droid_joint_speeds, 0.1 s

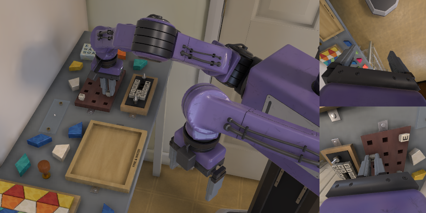R joints 125 10 -69 113 81 -64 55, 245 -599 44, 0 0 -100, 57 -82 0, 15. L joints 132 5 76 82 99 108 -143, 419 -68 279, 0 0 -100, 0 100 0, 94. Torso joints 727. Camera 821 213 973, -50 -49 -71, -73 68 5

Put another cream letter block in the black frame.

[0.05, -0.05, -0.06, 0.02, -0.04, -0.06, 0.05, 1.00, 0.00, 0.01, 0.00, 0.01, 0.00, 0.00, 0.00, 0.00, 0.000]
